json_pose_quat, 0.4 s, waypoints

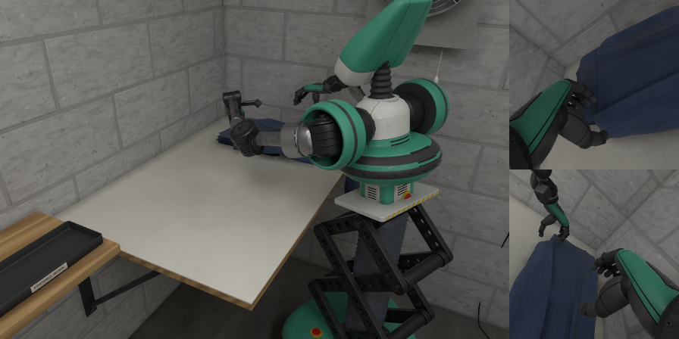R 530 -134 1005, 33 9 -94, 90 28 34, 65, tips 15 7 125, 21 87 126, 4 87 126, -12 87 121, -28 89 109. L 706 73 884, 5 -3 -100, -75 66 -6, 57, tips 15 -11 124, 21 -83 125, 4 -83 125, -13 -83 121, -28 -86 109. Base. Camera -655 985 1563, 71 -52 -47, -59 -81 1
{"right": {"position": [0.530, -0.134, 1.005], "rotation": [0.107, 0.586, 0.792, 0.136], "gripper": 0.065, "thumb": [0.015, 0.007, 0.125], "index": [0.021, 0.087, 0.126], "middle": [0.004, 0.087, 0.126], "ring": [-0.012, 0.087, 0.121], "little": [-0.028, 0.089, 0.109]}, "left": {"position": [0.706, 0.073, 0.884], "rotation": [0.014, -0.411, 0.911, -0.025], "gripper": 0.057, "thumb": [0.015, -0.011, 0.124], "index": [0.021, -0.083, 0.125], "middle": [0.004, -0.083, 0.125], "ring": [-0.013, -0.083, 0.121], "little": [-0.028, -0.086, 0.109]}, "base": [0.000, 0.000, 0.000]}

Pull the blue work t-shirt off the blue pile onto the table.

{"left": {"position": [0.702, 0.072, 0.849], "rotation": [0.037, -0.409, 0.908, -0.079], "little": [-0.027, -0.086, 0.109]}, "base": [0.000, 0.000, -0.001]}
